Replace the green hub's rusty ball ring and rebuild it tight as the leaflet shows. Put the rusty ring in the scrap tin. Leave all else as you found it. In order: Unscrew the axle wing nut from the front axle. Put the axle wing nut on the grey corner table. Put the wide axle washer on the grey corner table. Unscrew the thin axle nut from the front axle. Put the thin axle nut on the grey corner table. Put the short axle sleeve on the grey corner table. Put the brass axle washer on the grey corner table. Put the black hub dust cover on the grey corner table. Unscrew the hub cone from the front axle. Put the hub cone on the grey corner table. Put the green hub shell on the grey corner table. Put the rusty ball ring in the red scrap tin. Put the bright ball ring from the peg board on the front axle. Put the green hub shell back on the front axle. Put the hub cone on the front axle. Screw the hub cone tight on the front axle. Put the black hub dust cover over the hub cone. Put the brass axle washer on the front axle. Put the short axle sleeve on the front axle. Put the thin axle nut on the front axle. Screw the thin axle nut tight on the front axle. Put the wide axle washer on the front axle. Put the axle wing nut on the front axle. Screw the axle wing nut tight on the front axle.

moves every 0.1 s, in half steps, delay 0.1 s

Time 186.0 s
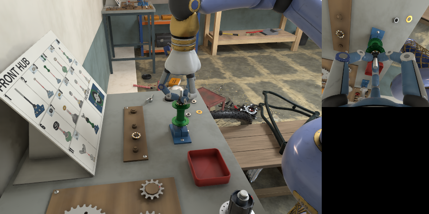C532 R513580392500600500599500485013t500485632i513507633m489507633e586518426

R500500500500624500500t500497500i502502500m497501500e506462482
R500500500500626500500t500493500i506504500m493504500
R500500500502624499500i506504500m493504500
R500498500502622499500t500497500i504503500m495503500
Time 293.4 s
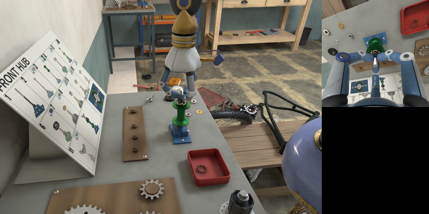C532 R513579391500600500429500430011t500487631i512506632m488508632e581474375

R500502504500624500500t500502499
R502500504500626500500i493498496m505496497
R502500504500626500500t500503498i492498495
R502500504500626500500t500504498i491497495m506495496
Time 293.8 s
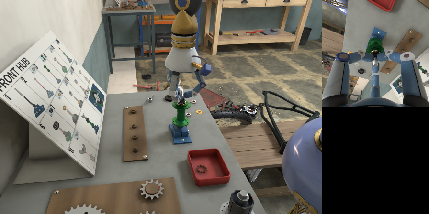C532 R513579391500600500401500510011t500487632i513506632m489507632e579473371

R502500504500626500500i490497494e495500489
R502500504500624500500t500505497m507495495
R502500504500624500500i489496493
R502502504500624500500
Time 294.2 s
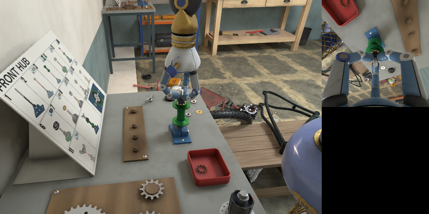C532 R513579391500600500447500585011t500486632i512506632m489507632e578473368

R502500504500624500500
R502500504502624499500
R501500502502624499500
R501500502501616502500t500505497i492498495m506497496
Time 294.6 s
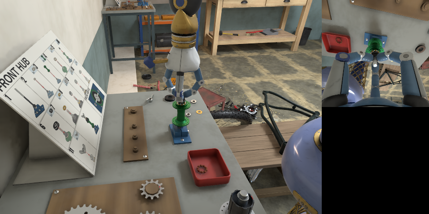C532 R513579391500600500533500595011t500486632i512505632m488506632e576473365

R501500502501574502500t500502499i497499498m502499498e499500498
R499500503500518500500t500499500i501500500m499500500
R499500503500452500500t500498500i501501500m499501500
R501502502502402499500t500498500i503501500m498502500
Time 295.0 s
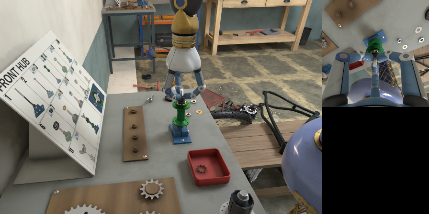C532 R513579392500600500576500565011t500485632i512505632m488506632e576473363

R501502502502378499500t500497500i503502500m498502500
R500500500499376498500t500494500i506504500m495504500
R502500499499374498500t500493500i505504500m495503500
R500500500500374500500t500495500
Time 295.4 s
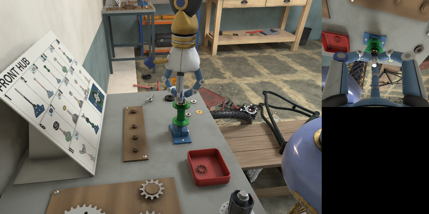C532 R513580392500600500509500600019t500481632i515507632m485508633e577473366

R500500500500374500500t500499500i502502500
R500500500499376498500t500501500
R500500500499376498500e507502523
R500500500500376500500
